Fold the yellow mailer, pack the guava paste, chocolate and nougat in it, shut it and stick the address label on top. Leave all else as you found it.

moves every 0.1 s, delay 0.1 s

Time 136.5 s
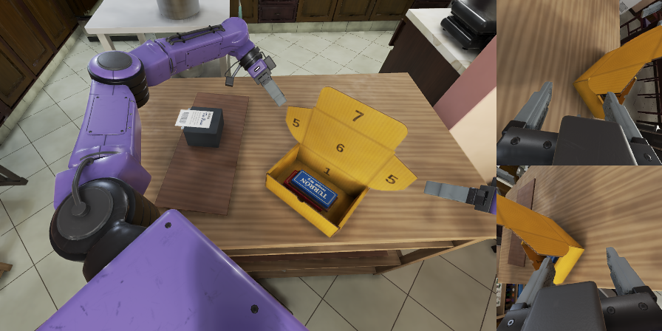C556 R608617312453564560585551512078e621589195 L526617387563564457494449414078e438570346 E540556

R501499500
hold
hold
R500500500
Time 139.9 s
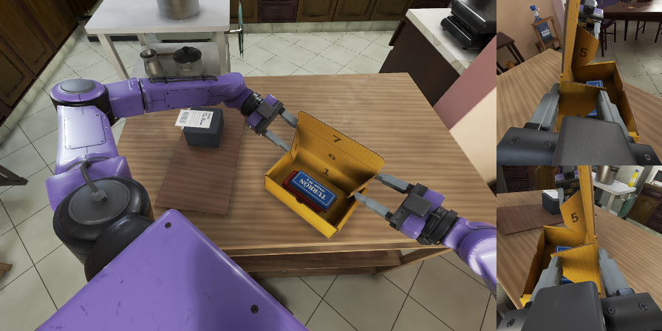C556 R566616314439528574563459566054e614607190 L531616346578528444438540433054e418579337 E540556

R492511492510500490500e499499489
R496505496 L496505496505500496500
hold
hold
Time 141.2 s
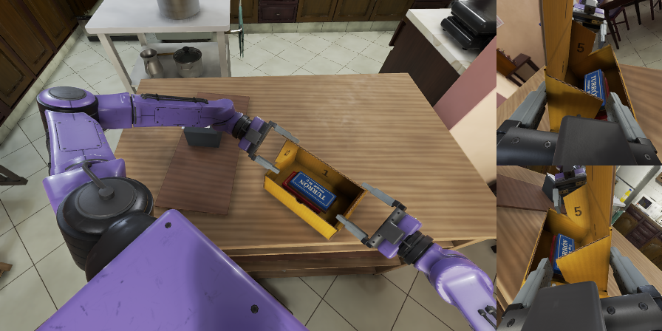C556 R562626309444524580552436556085e612610183 L528626340583523450448564443085e413580334 E540556

R524454484486507496500e519454488 L508499495
R518441491485508496500 L506499495
R512430499484508496500
R505431506484508495471
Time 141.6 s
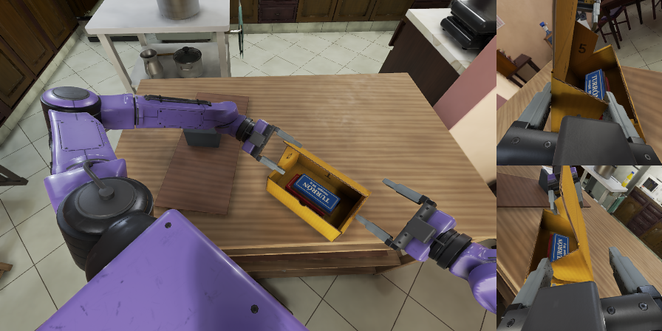C556 R568612305451537579554442561085e616598180 L530626339584523450449565443072e413581335 E540556

R492442516484508495500
R478456526484508495500e511480565
R463474536484509495500e503485585
R453487543484509495500
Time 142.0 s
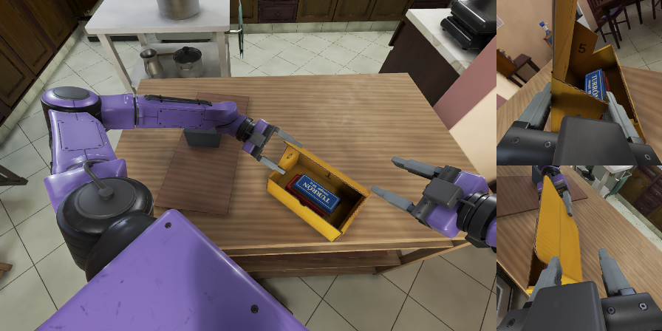C556 R566595310460553574556450566056e621588192 L531626339584523450449565443072e414581335 E540556

R448496546484509495500 L500500500
R446500547485509495500e476471592
R445502546485508495500e465468589
R445502547484508495500e457467583
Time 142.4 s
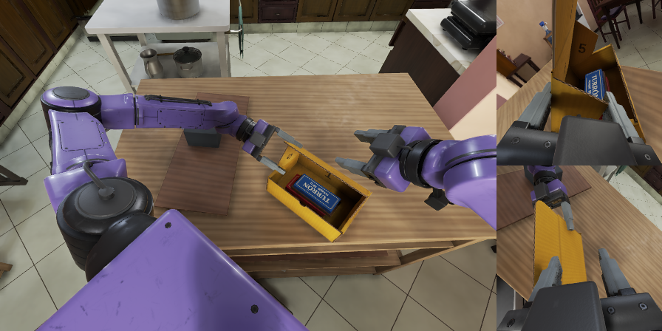C556 R550593324469567567560459569056e619581221 L531626339584523451449565444072e414580335 E540556

R445502547484508495500e447466577
R445503543485508496500e442469568
R450511526492506495500 Le501502500
R458521507500504493500
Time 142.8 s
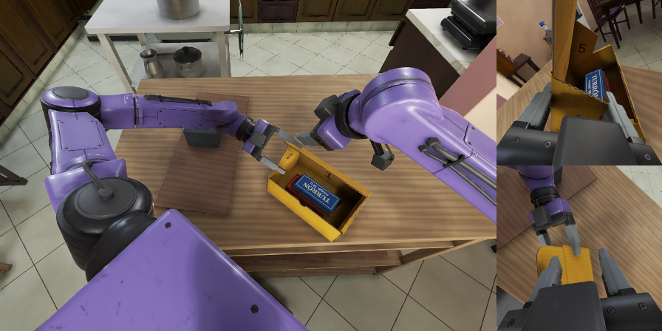C556 R533594339479580557563467570056e604571247 L531626339584524451448564444072e414581335 E540556

R470530493507502491500
R481534489511500490500
R490536494513500489500
R497538500512500490500e500516501
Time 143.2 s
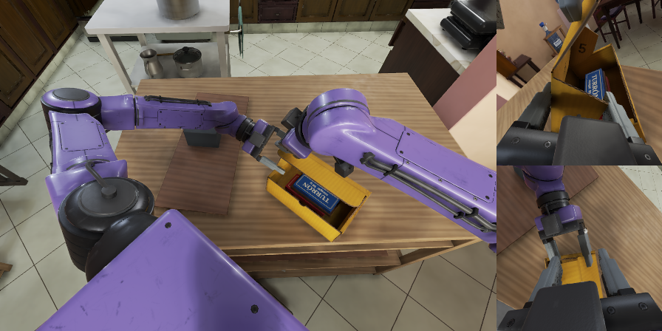C556 R523601338489577562561456566056e596569254 L530626339584523450449565444072e414581335 E540556

R503536505510500492500e501519500 Le500500500
R507533508507499494500e501521499
R507523507e501514499
R504515504
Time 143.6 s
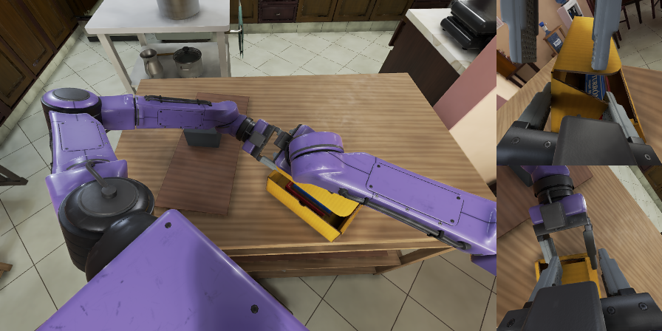C556 R524611339495571571557444560056e596573254 L530627339584523450448565444072e414581335 E540556

hold
R501506500500500500500
hold
hold
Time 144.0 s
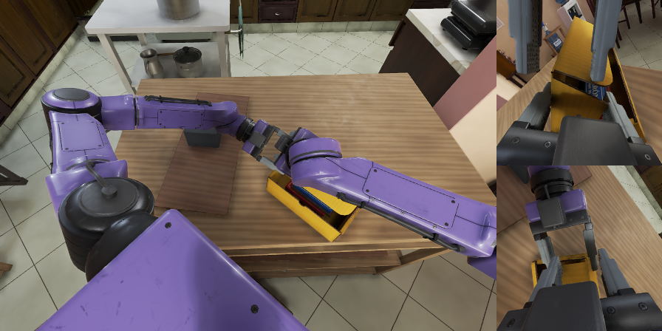C556 R524613340496570571556442560056e596575254 L531626339584523450449565444072e414581335 E540556

hold
R502490488496500503500
R503477478494500505500 L500499500499500501512
R504475478494500505500e510487491 L499501500
L495501502500500501500
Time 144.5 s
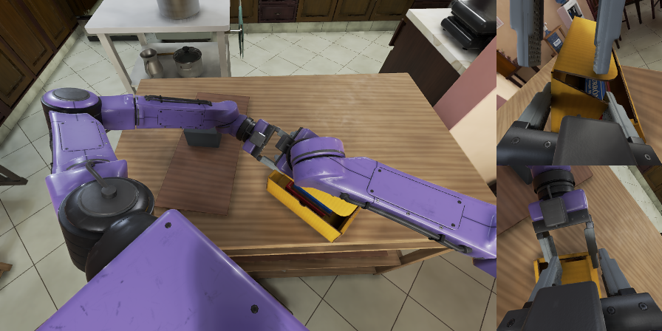C556 R524610337495571570557445561056e598573252 L531626339583524450448564444079e414581334 E540556

L483499514498501506500
L473495529497501512500
R499500500 L480496544495501516500
L499500550495501518460
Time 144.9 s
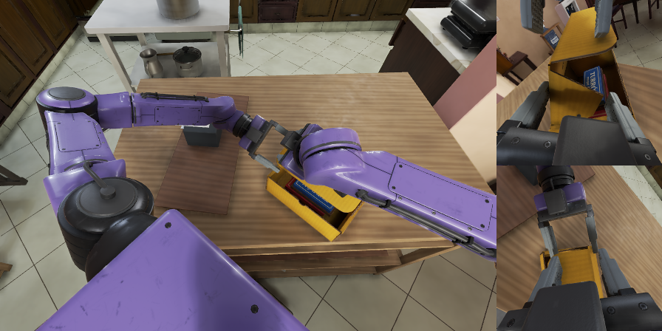C556 R525606334493573568558448563056e599570251 L526625342582527449445561443084e412580334 E540556

R500500500 L520505552494501519460
L533509552494501520472
L540510551494501520500
L542511549495501520500
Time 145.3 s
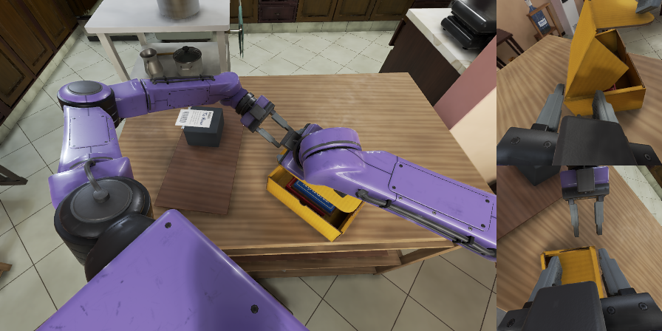C556 R525606334493573567558448563057e600570251 L529626358574539446433545441044e423581340 E540556

L545514542495501519500
L546518531495501519500
L544524506495501519500
L539529482496500520500
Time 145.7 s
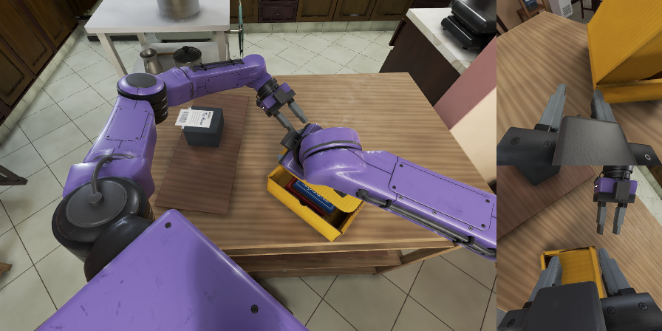C556 R525606334492574567559449563056e600570251 L542630372564550442425526440039e448582348 E540556

L535532464496500520500
R500503499 L531532457496500519500
R500518497499500501500 L520524462497501513500
R501536495497500502503e503520497 L509514472
